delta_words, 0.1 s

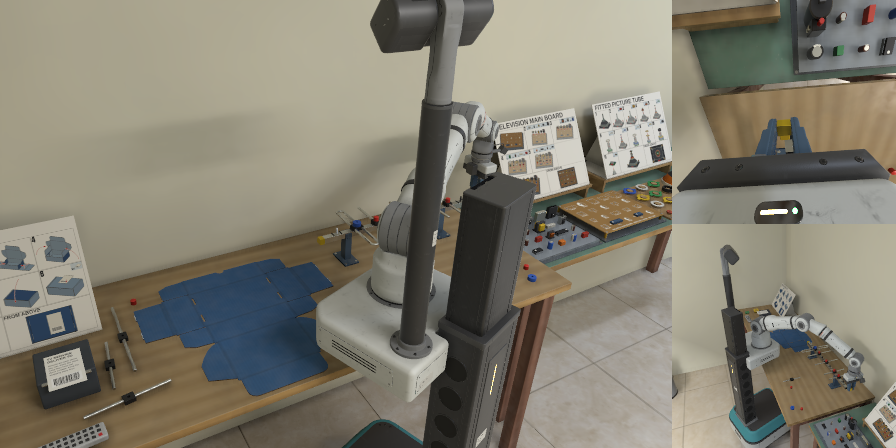R 496 887 1793, 0 100 0, 48 0 -88, 19. Base. Camera 1003, 1 49 87, 100 -2 0

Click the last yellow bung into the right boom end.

R down 15 tipaway 0 close 10 B500500500
